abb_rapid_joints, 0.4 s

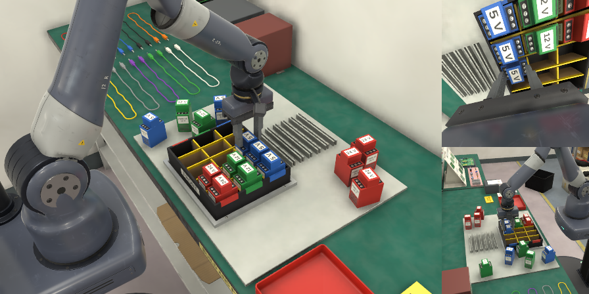R joints -8 41 91 0 49 96, 500 63 92, -2 0 -100, -100 -3 2, 43. Torso joints 511. Base. Camera 81 -622 756, 34 68 -65, 86 -50 -7
MoveAbsJ [-7.9,40.8,90.7,0.3,49.4,96.0], vmax, fine, tool0;
g_MoveTo 43.4;
Set_torso [511.0];
Set_base [0.0,0.0,0.0];

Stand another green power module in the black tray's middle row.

MoveAbsJ [-9.3,36.8,90.1,0.3,53.9,96.9], vmax, fine, tool0;
Set_base [-0.1,0.0,0.0];
